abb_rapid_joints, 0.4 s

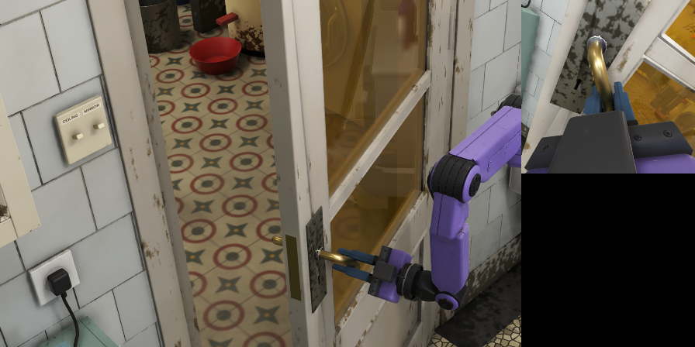R joints 11 -69 75 113 -97 91 147, 473 119 899, 90 -43 0, -32 -68 66, 21. Camera 444 1365 2048, 11 -80 -60, -99 -7 -9
MoveAbsJ [10.8,-69.0,75.2,112.7,-96.5,90.9,146.8], vmax, fine, tool0;
g_MoveTo 20.6;

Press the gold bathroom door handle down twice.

MoveAbsJ [10.8,-69.1,75.6,111.2,-96.3,90.6,148.6], vmax, fine, tool0;
g_MoveTo 0.0;
